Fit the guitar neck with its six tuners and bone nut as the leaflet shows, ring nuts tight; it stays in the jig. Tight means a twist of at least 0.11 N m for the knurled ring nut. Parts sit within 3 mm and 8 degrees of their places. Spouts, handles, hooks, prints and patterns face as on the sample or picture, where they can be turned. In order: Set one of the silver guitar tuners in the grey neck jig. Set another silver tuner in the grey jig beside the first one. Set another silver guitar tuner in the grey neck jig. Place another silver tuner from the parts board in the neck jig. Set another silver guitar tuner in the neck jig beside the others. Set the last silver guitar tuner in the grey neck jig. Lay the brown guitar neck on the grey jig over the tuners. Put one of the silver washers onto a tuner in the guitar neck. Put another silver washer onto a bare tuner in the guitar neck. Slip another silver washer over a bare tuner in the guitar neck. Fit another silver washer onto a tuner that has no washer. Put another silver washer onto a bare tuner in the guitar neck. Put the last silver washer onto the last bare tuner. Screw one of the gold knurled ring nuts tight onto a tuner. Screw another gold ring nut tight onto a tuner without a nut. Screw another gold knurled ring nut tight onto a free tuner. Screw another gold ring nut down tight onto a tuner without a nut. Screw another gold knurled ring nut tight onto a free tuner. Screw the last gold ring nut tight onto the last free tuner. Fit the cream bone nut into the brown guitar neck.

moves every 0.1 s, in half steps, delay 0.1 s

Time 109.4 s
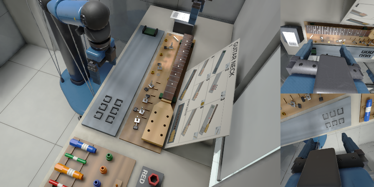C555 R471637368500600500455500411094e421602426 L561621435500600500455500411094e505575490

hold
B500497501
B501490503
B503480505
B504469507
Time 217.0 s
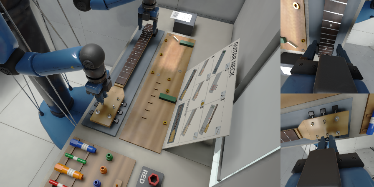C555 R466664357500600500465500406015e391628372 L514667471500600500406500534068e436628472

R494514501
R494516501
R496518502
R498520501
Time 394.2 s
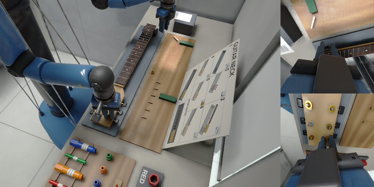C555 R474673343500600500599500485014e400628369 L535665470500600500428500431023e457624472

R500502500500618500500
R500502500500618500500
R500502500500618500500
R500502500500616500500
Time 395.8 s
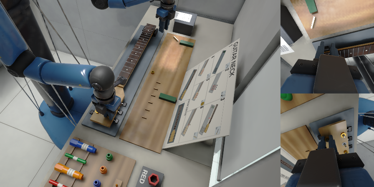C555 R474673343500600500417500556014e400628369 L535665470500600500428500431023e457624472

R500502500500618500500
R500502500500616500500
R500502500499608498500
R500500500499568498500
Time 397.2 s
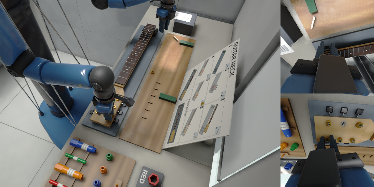C555 R474673343500600500509500600019e399628369 L535665470500600500428500431023e457624472

R500498500500388500500
R500498500500384500500
R500500500500382500500
R498500501500382500500
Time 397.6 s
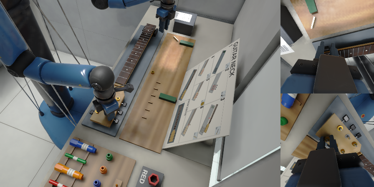C555 R474673343500600500435500576019e400628369 L535665470500600500428500431023e457624472

R498500501500384500500
R500500500500384500500
R500500500500382500500
R500498500500382500500
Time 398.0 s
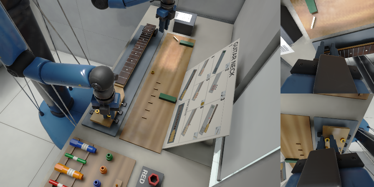C555 R474673343500600500401500486019e399628369 L535665470500600500428500431023e457624472

R500498500500384500500
R500500500500384500500
R499500498498382501500
R499500498498382501500
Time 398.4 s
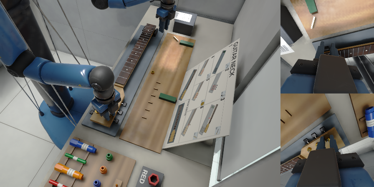C555 R474673343500600500440500420019e399628369 L535665470500600500428500431023e457624472

R500500500500384500500
R500500500500384500500
R500500500500384500500
R500500500500384500500
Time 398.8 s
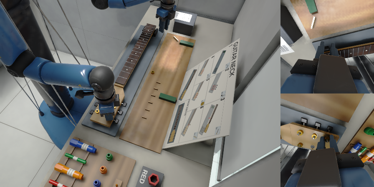C555 R474673343500600500525500403019e399628369 L535665470500600500428500431023e457624472

R500498500500382500500
R498498501498382501500
R500500500498384501500
R500500500500384500500
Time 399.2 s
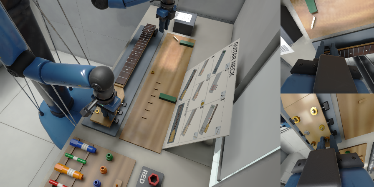C555 R474673343500600500591500459019e399628369 L535665470500600500428500431023e457624472

R500500500500382500500
R500500500500382500500
R500500500500384500500
R500498500500392500500
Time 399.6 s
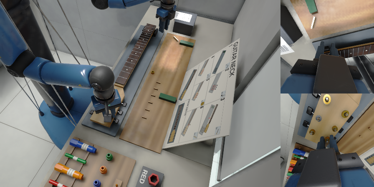C555 R474673343500600500589500546019e399628369 L535665470500600500428500431023e457624472

R498498501500432500500
hold
R500500500
R500500500500500500500
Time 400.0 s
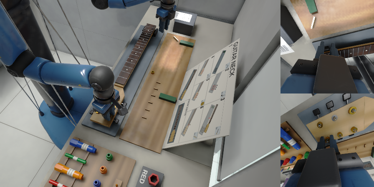C555 R474673343500600500554500584019e399628369 L535665470500600500428500431023e457624472

hold
R500500500500500500481
hold
hold
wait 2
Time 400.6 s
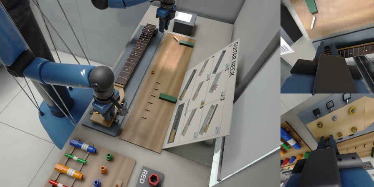C555 R474673343500600500554500584015e399628369 L535665470500600500428500431023e457624472

hold
R500500500500508500500
R500500500500550500500
R500500500500594500500
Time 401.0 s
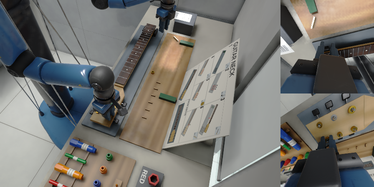C555 R474673343500600500560500580015e399628369 L535665470500600500428500431023e457624472

R500500500500614500500
R500500500500616500500
R500500500499616498500
R500500500499618498500
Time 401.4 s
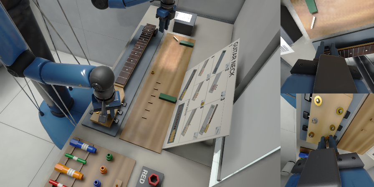C555 R474673343500600500600500507015e400628369 L535665470500600500428500431023e457624472

R500500500500618500500
R500500500502616499500
R500500500500616500500
R500500500500618500500
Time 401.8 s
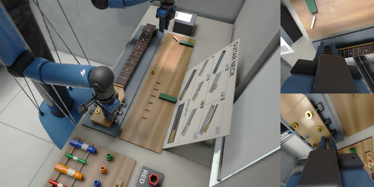C555 R474673343500600500559500420015e400628369 L535665470500600500428500431023e457624472

R500500500500618500500
R500500500499616498500
R500500500500616500500
R500500500500618500500
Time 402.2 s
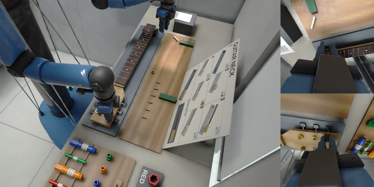C555 R474673343500600500485500401015e399628369 L535665470500600500428500431023e457624472

R500500500500618500500
R500500500500616500500
R500500500500616500500
R500500500500618500500
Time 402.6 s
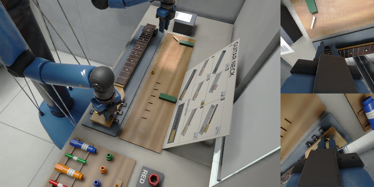C555 R474673343500600500413500450015e400628369 L535665470500600500428500431023e457624472

R500500500500618500500
R500500500500616500500
R500500500500616500500
R500500500500618500500
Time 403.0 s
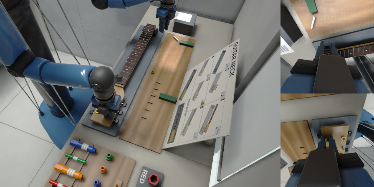C555 R474673343500600500407500537015e400628369 L535665470500600500428500431023e457624472

R500500500500618500500
R500500500500616500500
R500500500500616500500
R500500500500608500500
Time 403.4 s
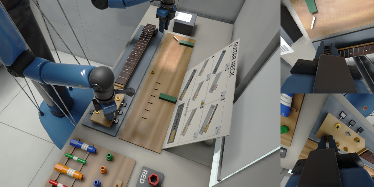C555 R474673343500600500471500596015e400628369 L535665470500600500428500431023e457624472

R500500500500568500500
R500500500500524500500
hold
hold
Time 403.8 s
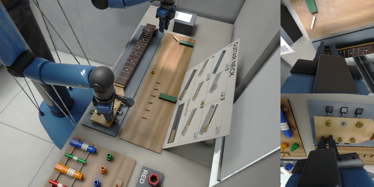C555 R474673343500600500512500599015e399628369 L535665470500600500428500431023e457624472

R500500500500500500510
R500500500500500500505
hold
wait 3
R500500500500492500500
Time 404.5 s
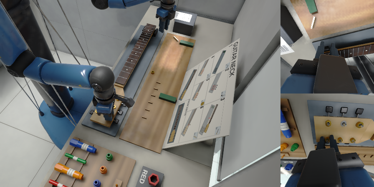C555 R474673343500600500512500599020e399628369 L535665470500600500428500431023e457624472

R500498500500450500500
R500498500500406500500
R500498500500388500500
R498500501500384500500
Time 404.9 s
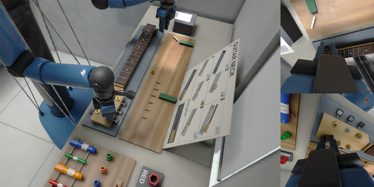C555 R474673343500600500464500593020e400628369 L535665470500600500428500431023e457624472

R498500501500382500500
R500500500500382500500
R500500500500382500500
R500500500500384500500
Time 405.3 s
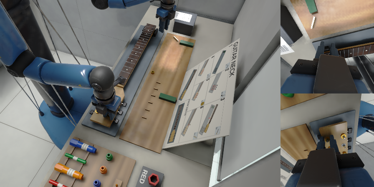C555 R474673343500600500405500530020e399628369 L535665470500600500428500431023e457624472

R500500500500384500500
R500498500500384500500
R500498500500384500500
R500500500500382500500
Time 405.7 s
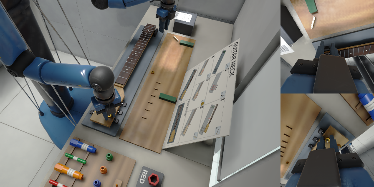C555 R474673343500600500416500445020e399628369 L535665470500600500428500431023e457624472

R500500500500382500500
R500500500498384501500
R500500500498384501500
R498500501500392500500
